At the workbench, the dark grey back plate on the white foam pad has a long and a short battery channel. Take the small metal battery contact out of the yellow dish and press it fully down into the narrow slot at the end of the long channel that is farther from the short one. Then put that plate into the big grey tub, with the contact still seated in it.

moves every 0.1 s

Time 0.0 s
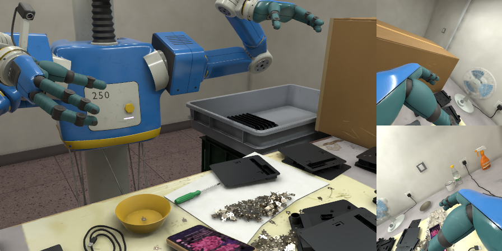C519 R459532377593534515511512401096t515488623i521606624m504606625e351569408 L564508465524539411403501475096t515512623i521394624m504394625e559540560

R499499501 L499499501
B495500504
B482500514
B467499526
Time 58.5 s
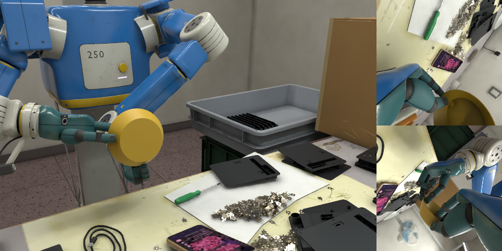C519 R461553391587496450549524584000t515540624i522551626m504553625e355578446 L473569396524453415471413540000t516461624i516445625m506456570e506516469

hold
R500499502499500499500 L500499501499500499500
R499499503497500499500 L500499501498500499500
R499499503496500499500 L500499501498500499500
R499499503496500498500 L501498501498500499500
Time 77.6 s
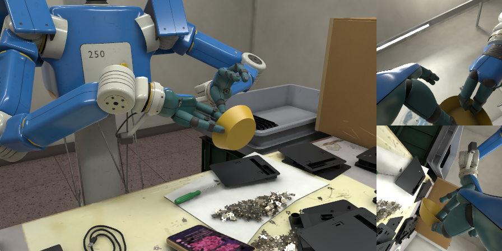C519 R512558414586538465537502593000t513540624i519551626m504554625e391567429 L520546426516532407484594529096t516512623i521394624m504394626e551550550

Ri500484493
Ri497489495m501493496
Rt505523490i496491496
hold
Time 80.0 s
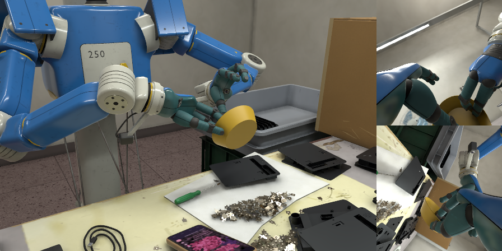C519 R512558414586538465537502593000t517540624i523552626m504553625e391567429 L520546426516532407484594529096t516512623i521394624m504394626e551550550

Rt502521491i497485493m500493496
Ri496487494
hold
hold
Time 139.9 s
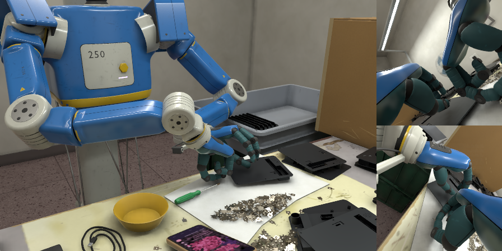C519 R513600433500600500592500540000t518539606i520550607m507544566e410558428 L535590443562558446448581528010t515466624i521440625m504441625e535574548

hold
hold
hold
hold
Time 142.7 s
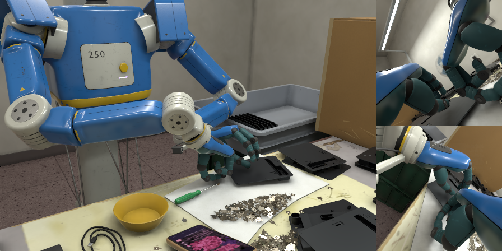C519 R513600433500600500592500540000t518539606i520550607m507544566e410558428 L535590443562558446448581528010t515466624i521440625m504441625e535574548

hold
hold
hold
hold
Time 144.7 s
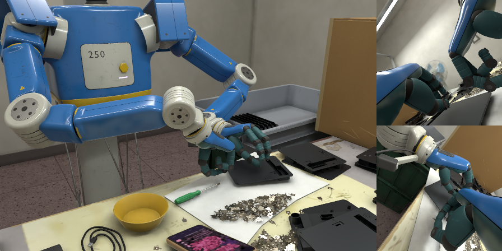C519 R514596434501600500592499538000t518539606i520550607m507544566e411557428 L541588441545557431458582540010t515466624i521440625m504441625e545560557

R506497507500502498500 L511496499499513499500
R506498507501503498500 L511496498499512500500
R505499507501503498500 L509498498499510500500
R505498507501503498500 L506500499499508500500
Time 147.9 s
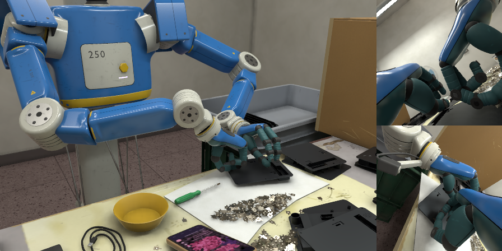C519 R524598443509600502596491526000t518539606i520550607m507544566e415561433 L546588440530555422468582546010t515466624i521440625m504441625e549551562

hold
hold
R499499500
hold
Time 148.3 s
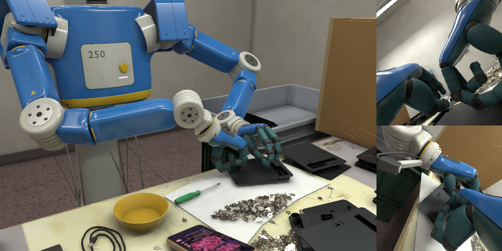C519 R524599443509600502596491526000t518539606i520550607m507544566e415562433 L546588440530555422468582546010t515466624i521440625m504441625e549551562

hold
hold
hold
hold
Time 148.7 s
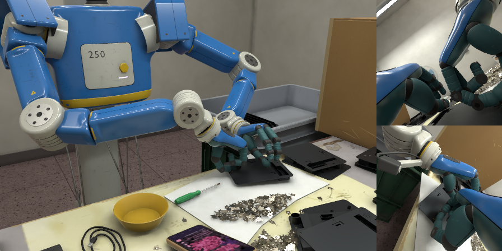C519 R524599443509600502596491526000t518539606i520550607m507544566e415562433 L546588440530555422468582546010t515466624i521440625m504441625e549551562

hold
hold
hold
hold
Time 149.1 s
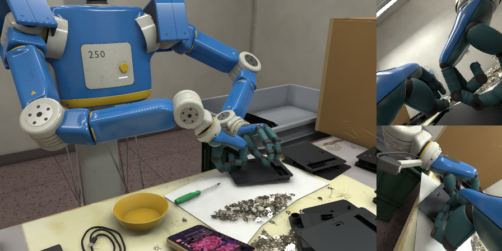C519 R524599443509600502596491526000t518539606i520550607m507544566e415562433 L546588440530555422468582546010t515466624i521440625m504441625e549551562

hold
hold
hold
hold
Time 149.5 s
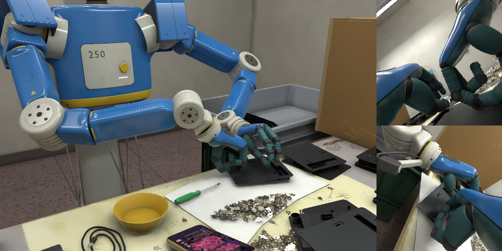C519 R524599443509600502596491526000t518539606i520550607m507544566e415562433 L546588440530555422468582546010t515466624i521440625m504441625e549551562

hold
hold
hold
hold
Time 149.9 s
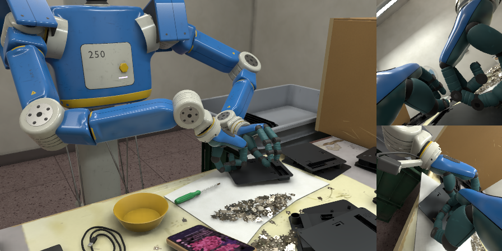C519 R524599443509600502596491526000t518539606i520550607m507544566e415562433 L546588440530555422468582546010t515466624i521440625m504441625e549551562

hold
hold
hold
hold
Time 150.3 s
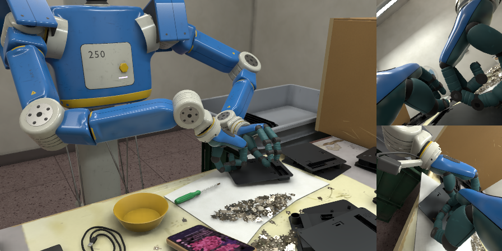C519 R524599443509600502596491526000t518539606i520550607m507544566e415562433 L546588440530555422468582546010t515466624i521440625m504441625e549551562

hold
hold
hold
hold
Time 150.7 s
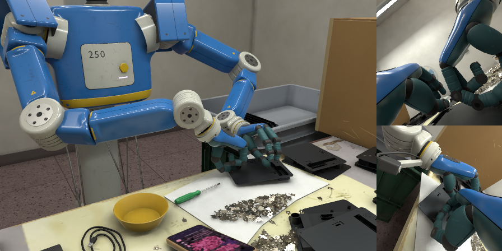C519 R524599443509600502596491526000t518539606i520550607m507544566e415562433 L546588440530555422468582546010t515466624i521440625m504441625e549551562

hold
hold
hold
hold
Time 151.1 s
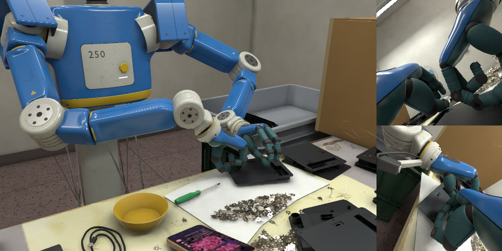C519 R524599443509600502596491526000t518539606i520550607m507544566e415562433 L546588440530555422468582546010t515466624i521440625m504441625e549551562

R499499500
Rt500500499i499502500m500500502
R500499501t500496501i499508501
Rt500494502i499511501m500498505
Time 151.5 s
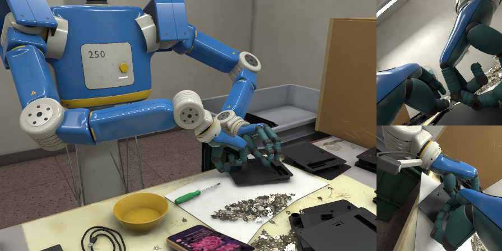C519 R524599443509600502596491526000t517538606i519553607m507544568e415562433 L546588440530555422468582546010t515466624i521440625m504441625e549551562

R499499501t500495500m500498505
hold
Rm499501503
Rt500499500
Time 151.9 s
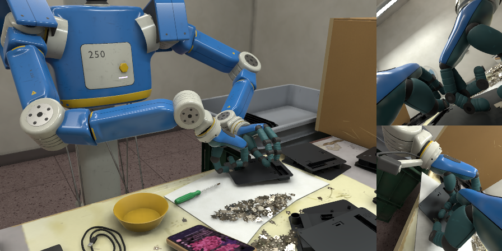C519 R524599443509600502596491526004t517533606i518561608m507543573e415562433 L546588440530555422468582546010t515466624i521440625m504441625e549551562

hold
Ri499500500
hold
hold
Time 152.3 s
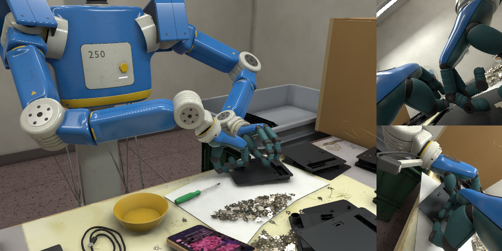C519 R524599443509600502596491526005t517533606i518561608m506543574e415562433 L546588440530555422468582546010t515466624i521440625m504441625e549551562

hold
hold
hold
hold
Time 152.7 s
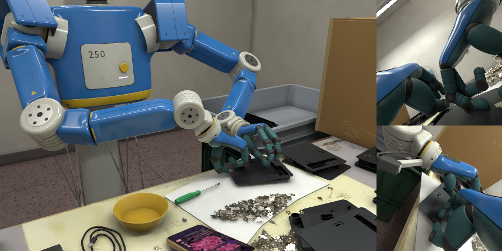C519 R524599443509600502596491526005t517533606i518561608m506543574e415562433 L546588440530555422468582546010t515466624i521440625m504441625e549551562

R497488499500499500500
R494478497501498499500
R487470494501497498500 L498498501
R481471493501496497500
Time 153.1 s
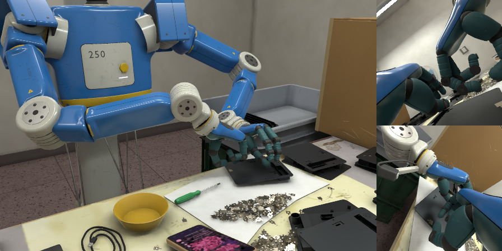C519 R522592442510599503596490528005t517533606i518562608m506543574e413560431 L546588440530555422468582546010t515466624i521440625m504441625e549551562

R480473492501496497500
R484479494501496497500
R491487497
hold
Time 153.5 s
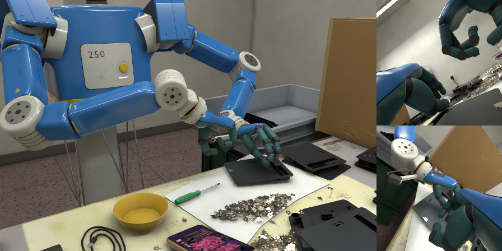C519 R516584440514599504594486532005t517533606i518562608m506543574e408559427 L546588440530555422468583546010t515466624i521440625m504441625e549551562

hold
hold
hold
hold
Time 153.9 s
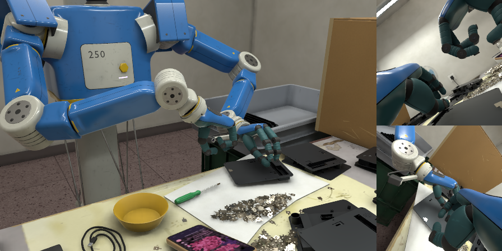C519 R516584440513599504594486532005t517533606i518562608m506543574e408559427 L546588440530555422468582546010t515466624i521440625m504441625e549551562

hold
R499498502500499499500
R500496505501498498500
R500494508502496497500
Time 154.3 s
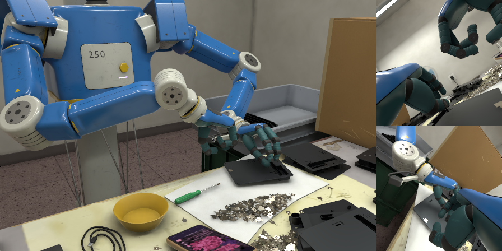C519 R516584440514599505593485533005t517533606i518562608m506543574e408559427 L546588440530555422468582546010t515466624i521440625m504441625e549551562

R500492511503493495500e500500500
R501490514504492493500e498499499
R501487516505491491500e497499498
R501484518506490489500e497500498 L499499500
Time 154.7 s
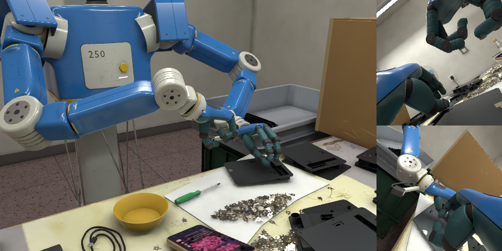C519 R518580446522597512587475542005t517533606i518562608m506543574e407559427 L546588440530555422468582546010t515466624i521440625m504441625e549551562

R501481519507489487500e497500498
R502478519508489486500e497499498
R502474519509490484500e496499498
R502470519509491482500e495499498
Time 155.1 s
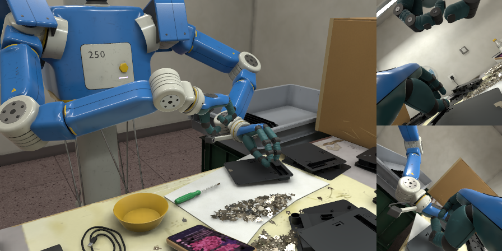C519 R519571454538589526573454550005t517533606i518562608m506543574e405558426 L546588440530555422468582546010t515466624i521440625m504441625e549551562

R501468516510493481500e495500498
R502465513511495480500e494500498
R502463508511498480500e494500498
R502462503512501480500e494500498
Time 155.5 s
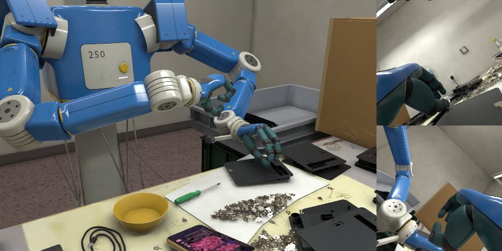C519 R521559460556573539556432548005t517533606i518562608m506543574e403558425 L546588440530555422468582546010t515466624i521440625m504441625e549551562

R503463497512504481500e493500498
R503465492512508482500e493500498
R504468486512511484500e493500498
R504474480511513488500e492500498
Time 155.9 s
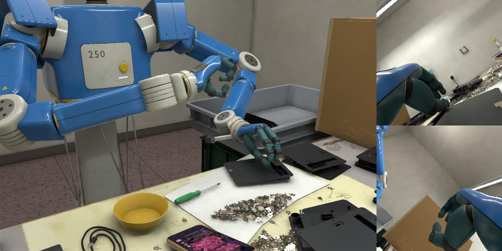C519 R524542457577547543537412530005t517533606i518562608m506543574e399557423 L546588440530555422468582546010t515466624i521440625m504441625e549551562

R505480476510515492500e493500498
R505487473509516495500e493500498
R504496471508517499500e492500498
R503504472507517503500e492500498
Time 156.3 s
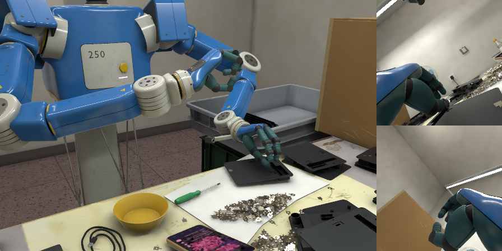C519 R527537446588536530535407511005t517533606i518562608m506543574e396556422 L546588440530555422468582546010t515466624i521440625m504441625e549551562

R502512474506516508500e492500498
R500519476505514511500e493499498
R498524480504512513500e493498498
R496529485502509516500e494498498
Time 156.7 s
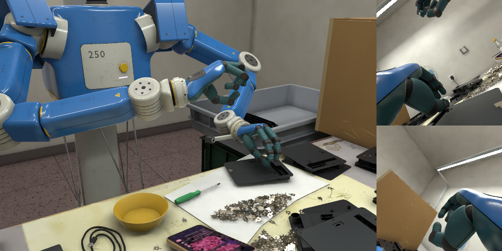C519 R527545435587547515548412495005t517533606i518562608m506543574e393556421 L546588440530555422468583546010t515466624i521440625m504441625e549551562

R495533490500506519500e496498498
R495536494499503521500e500496497
R496537497496501523500e504494497
R496538500494498525500e510493498
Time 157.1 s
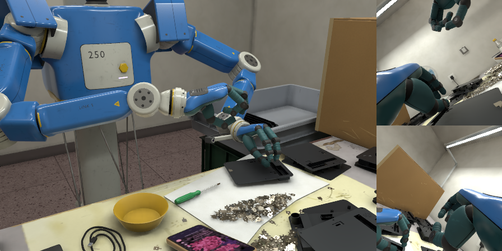C519 R525561432571570510570429493005t517533606i518562608m506543574e392555420 L546588440530555422468582546010t515466624i521440625m504441625e549551562

R496538503492495526500e515491498
R495533507491492525500e518490499
R493528508491490523500e519490499
R491522510492488520500e518491500
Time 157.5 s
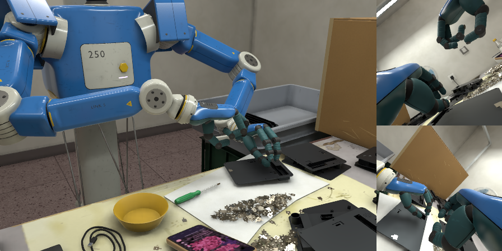C519 R523576433542591506590458507005t517533606i518562608m506543574e399552420 L546588440530555422468582546010t515466624i521440625m504441625e549551562

R490518511494488517500e516492500
R490512510495488514500e515493501
R490509510497489512500e513494501
R491505508497491510500e511495501
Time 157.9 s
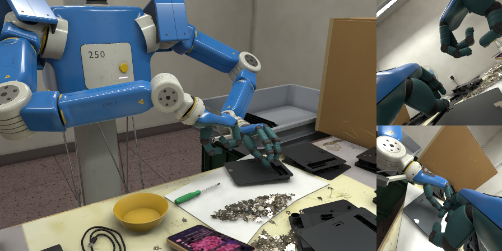C519 R518583438521598505594478525005t517533606i518562608m506543574e404549420 L546588440530555422468582546010t515466624i521440625m504441625e549551562

R493503506498493507500
R495501505499495504500
hold
hold
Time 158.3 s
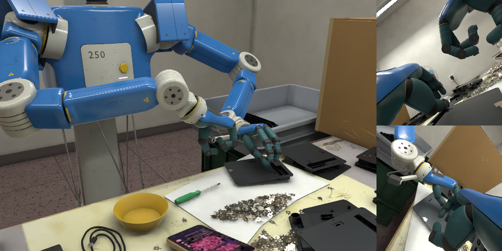C519 R516584440514599505594486532005t517533606i518562608m506543574e406548420 L546588440530555422468582546010t515466624i521440625m504441625e549551562

hold
hold
R498499499 L498498499 B500500501
R496499498500501501500 L496498497500501500500 B500500503
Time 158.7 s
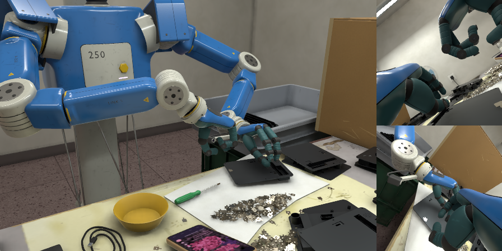C519 R516584440514599505594486532005t517533606i518562608m506543574e406548420 L546588440530555422468582546010t515466624i521440625m504441625e549551562

R493499495 L494498494 B500501506
R491498493500502500500 L491499491500502500500e500503491 B500502508
R489498491500503499500 L489499489500503500500e500503488 B500503511
R486498489500503500500 L487498486500503500500e500505487 B500503514
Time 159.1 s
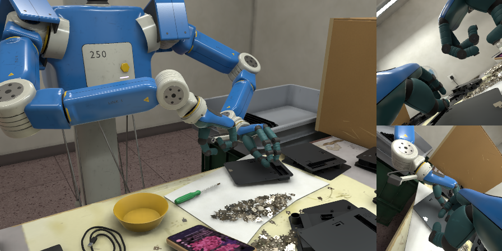C519 R516584440513599505594486532005t517533606i518562608m506543574e406548419 L546588440529555422468582547010t515466624i521440625m504441625e549552563

R484499486500503500500 L484498483500503500500e499508485 B500503517
R482499485500504500500 L482498481500504499500 B500504518
R480498483500505500500 L481498479500505499500 B500504520
R479498482500505500500 L480499478500505500500 B500504521
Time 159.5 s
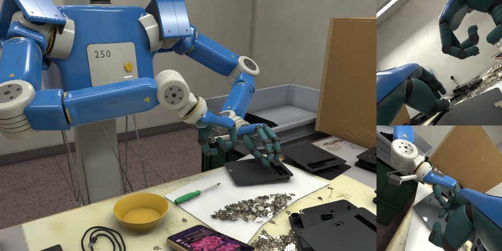C519 R516584439513599505594486532005t517533606i518562608m506543574e407548417 L546588440530555422468583547010t515466624i521440625m504441625e548556565

R478499482500504500500 L479498477500505500500 B500505522
R477499481500504500500 L478498476500505500500e498508478 B499505523
R478499482500505500500 L479498476500505500500e499507477 B499505523
R479498483500505500500 L479498478500505500500e498507478 B500505522
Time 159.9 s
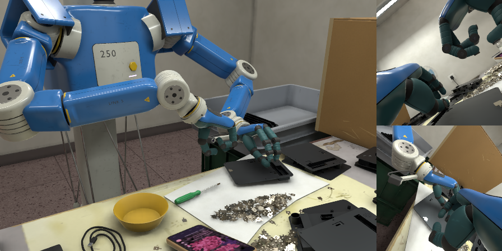C519 R516584440513599505594486532005t517533606i518562608m506543574e407548415 L546588440530555422468582547010t515466624i521440625m504441625e547560566

R480498483500504500500 L480498479500504500500e498507480 B500504520
R481499484500504500500 L482499480500504500500e498506481 B500504519
R482499485500504500500 L483498481500504500500e498505483 B500504517
R485499487500503500500 L485498484500504500500e498504485 B500503515
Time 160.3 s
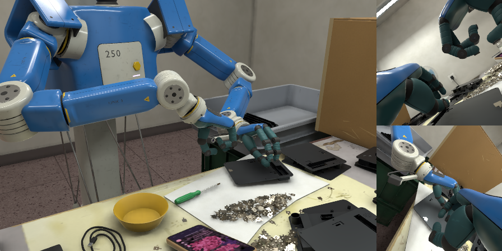C519 R516584439513599505594486532005t517533606i518562608m506543574e407548414 L546588440530555422468582547010t515466624i521440625m504441625e546562567

R488498490500503500500 L488498487500503500500e498503487 B500502513
R490499492 L490499490500502500500e498503490 B500502511
R492499494500502500500 L493499492e499502492 B500502507
R495499497 L495499496500501500500 B500501504
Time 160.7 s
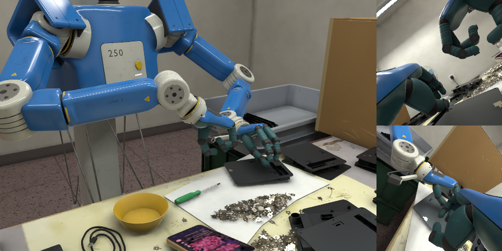C519 R516584439513599505594486532005t517533606i518562608m506543574e407547413 L546588440530556422468582547010t515466624i521440625m504441625e545563567

hold
L499498500
hold
hold
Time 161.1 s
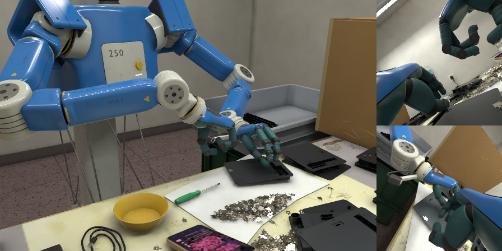C519 R516584439513599505594486532005t517533606i518562608m506543574e407547413 L546588440530556422468582547010t515466624i521440625m504441625e545563567

hold
hold
hold
hold
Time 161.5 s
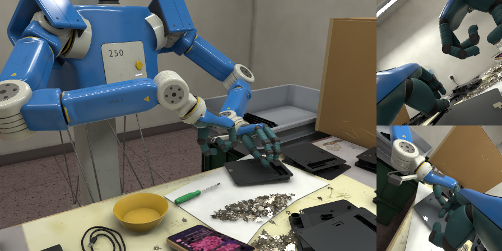C519 R516584439513599505594486532005t517533606i518562608m506543574e407547413 L546588440530556422468582547010t515466624i521440625m504441625e545563567

hold
R503505502500503500500
R507511504500506500500
R510515506500507500500
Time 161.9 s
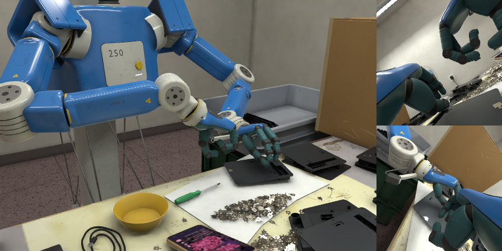C519 R517586440513599504595486528005t517533606i518562608m506543574e408548414 L546588440530556422468582547010t515466624i521440625m504441625e545563567

R511515506500508500500
R511516506500508500500
R510516505500508500500
R508514505500506500500
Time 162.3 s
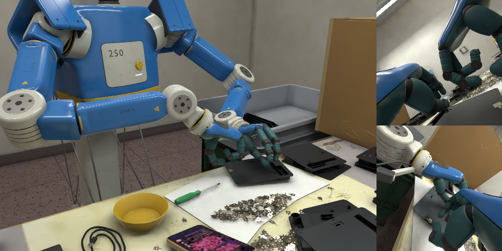C519 R522593442513599503597486518005t517533606i518562608m506543574e411553417 L546588440530556422468582547010t515466624i521440625m504441625e545563567

R505512503
R501508501499502500500
R499505501
R499502501500500500500
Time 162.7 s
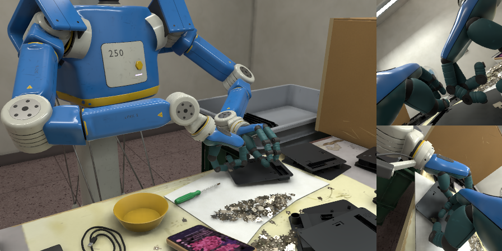C519 R523598442513599502598487514005t517533606i518562608m506543574e413556418 L546588440530556422468582547010t515466624i521440625m504441625e545563567

R500501501
R500500500
hold
hold
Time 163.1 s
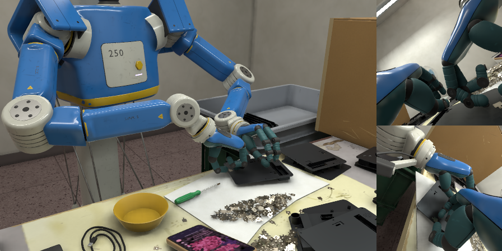C519 R523598443513599503598487515005t517533606i518562608m506543574e413556418 L546588440530556422468582547010t515466624i521440625m504441625e545563567

hold
hold
hold
hold
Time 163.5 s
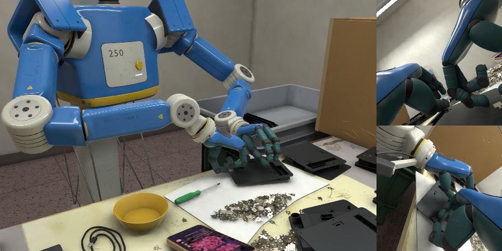C519 R523598442513599503598487515005t517533606i518562608m506543574e413556418 L546588440530556422468582547010t515466624i521440625m504441625e545563567

hold
hold
R499500501
hold
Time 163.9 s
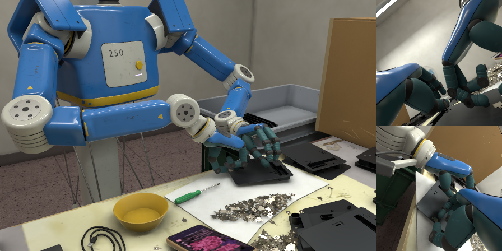C519 R523598442513599503598487515005t517533606i518562608m506543574e413556419 L546588440530556422468582547010t515466624i521440625m504441625e545563567

R498500501
R497499500
R497499500
R497499500
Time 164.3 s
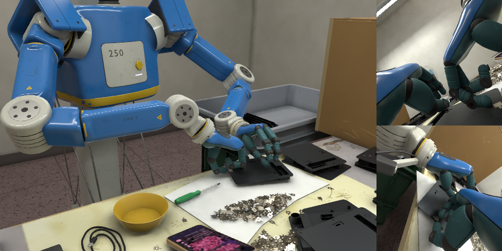C519 R523599442513599503598487515005t517533606i518562608m506543574e412556418 L546588440530556422468582547010t515466624i521440625m504441625e545563567

hold
R497499500
R497498500
R497498500
